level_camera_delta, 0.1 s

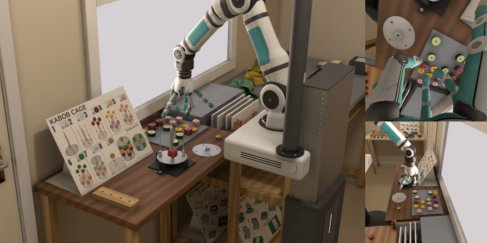R 7 900 2146, 0 100 3, -47 -2 88, 37, tips 0 -27 147, 113 -37 129, 16 21 147, -16 21 147, -110 -36 132. Base. Camera 1918, 0 41 91, 100 0 0

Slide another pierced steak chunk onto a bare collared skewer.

R509525545499485500501t500499500i500500500m500500500r500500500l497499497
